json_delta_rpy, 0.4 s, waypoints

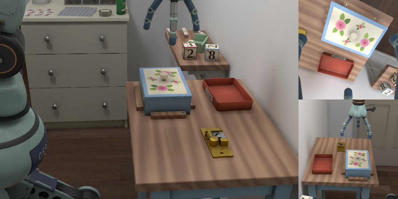R 402 116 222, 0 0 -100, 0 100 0, 142, tips 0 -82 147, 71 41 147, -71 41 147. Base. Camera 360 -899 541, -1 88 -47, 100 3 2

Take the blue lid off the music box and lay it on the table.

{"arm": {"position": {"x": -1.0, "y": -0.7, "z": 0.6}, "rotation": {"roll": 0.0, "pitch": -0.1, "yaw": 0.0}}, "base": {"forward": 14.4, "left": 12.4, "turn_left": 0.0}}
